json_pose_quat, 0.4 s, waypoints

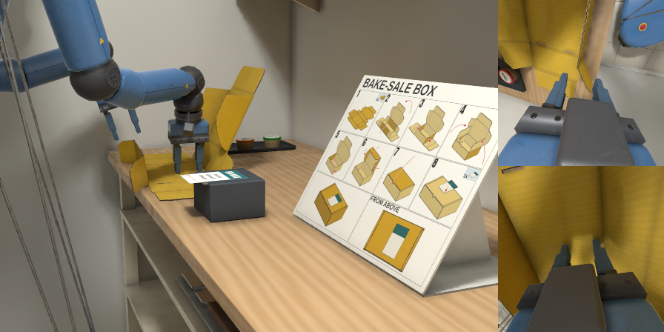R 442 79 877, 3 18 -98, 99 -15 0, 44. L 332 258 952, 28 -2 -96, -95 16 -28, 50. Base. Camera -78 -1403 1196, 41 89 -20, 91 -42 -1
{"right": {"position": [0.442, 0.079, 0.877], "rotation": [0.059, -0.755, -0.649, -0.072], "gripper": 0.044}, "left": {"position": [0.332, 0.258, 0.952], "rotation": [0.099, -0.641, 0.755, -0.099], "gripper": 0.050}, "base": [0.000, 0.000, 0.000]}

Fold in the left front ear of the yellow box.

{"right": {"position": [0.439, 0.080, 0.860], "rotation": [0.063, -0.755, -0.649, -0.072], "gripper": 0.046}, "left": {"position": [0.370, 0.269, 0.917], "rotation": [0.100, -0.641, 0.756, -0.093]}}
